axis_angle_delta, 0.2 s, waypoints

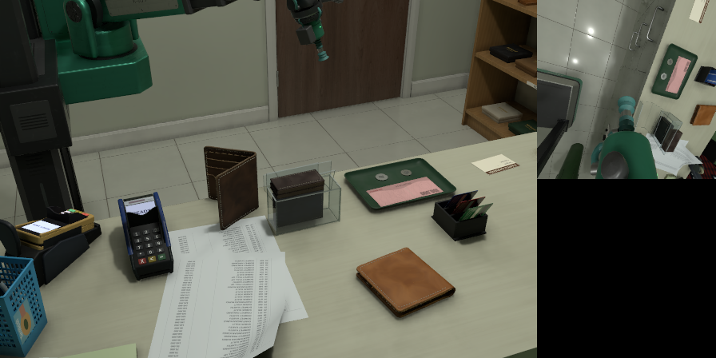R 498 -471 222, 30 -12 -95, 51 -82 26, 40. Camera -2 -1644 696, 25 81 -53, 95 -31 -3

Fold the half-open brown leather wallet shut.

position: -0.3 -0.8 -0.9; rotation: -0.07 -0.69 -0.72 9.0
